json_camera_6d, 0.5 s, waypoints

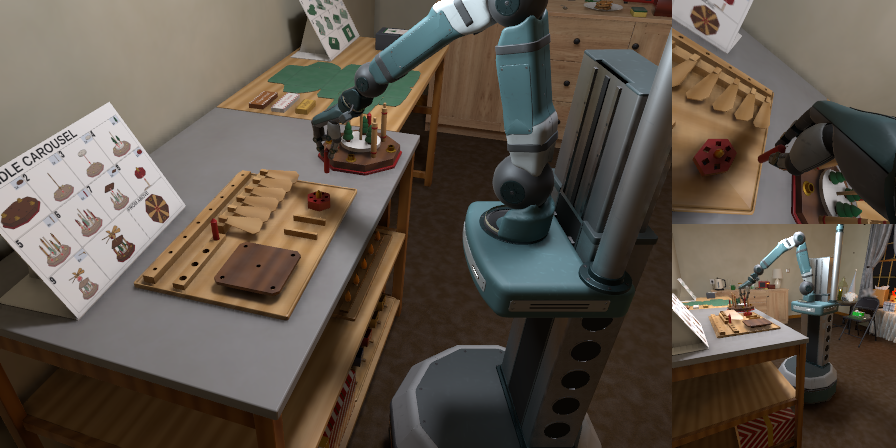R -23 -178 1344, -1 82 57, -79 -35 50, 2, tips 15 34 124, 17 57 125, 6 45 62. Base. Camera 1486, -1 -83 -56
{"arm": {"position": [-0.023, -0.178, 1.344], "rotation": [-0.607, 0.445, -0.659, -0.795, -0.350, 0.496], "gripper": 0.002, "thumb": [0.015, 0.034, 0.124], "index": [0.017, 0.057, 0.125], "middle": [0.006, 0.045, 0.062]}, "base": [0.000, 0.000, 0.000]}

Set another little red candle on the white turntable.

{"arm": {"position": [0.030, -0.239, 1.439], "rotation": [-0.771, 0.363, -0.522, -0.636, -0.443, 0.631], "gripper": 0.000, "thumb": [0.016, 0.046, 0.120], "index": [0.018, 0.045, 0.121], "middle": [0.006, 0.045, 0.062]}, "base": [0.000, 0.000, -0.001]}
